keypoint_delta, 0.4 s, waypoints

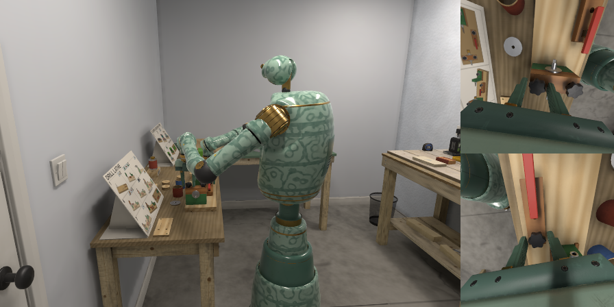R -119 554 1559, 0 100 -1, -98 0 -20, 40. L -205 494 1364, 0 100 0, 100 0 -7, 40. Base. Camera 619, 0 24 97, 100 1 0

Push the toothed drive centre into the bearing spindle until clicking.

R500442501499500501500500497 L499442481494501516494498509 B500500500
